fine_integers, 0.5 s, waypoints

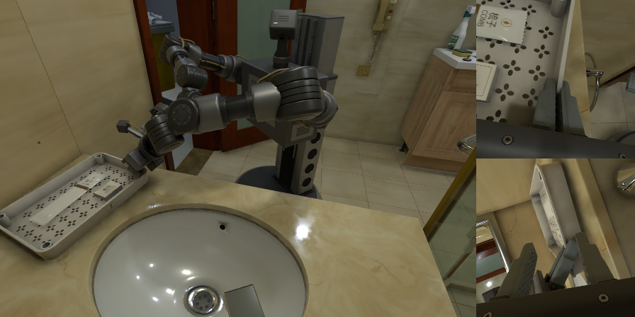R 639 113 73, 89 34 -32, -31 -9 -95, 46. L 688 180 33, 39 -59 -71, -82 -57 2, 4. Camera 705 837 467, -40 -72 -57, -88 48 0
63905,11316,7255,-16168,11404,-7927,4551,68806,18011,3265,23084,-11941,9430,360

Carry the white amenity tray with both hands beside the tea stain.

63134,11428,7534,-16026,11701,-8144,4551,69519,15944,2788,24268,-10572,10107,2963
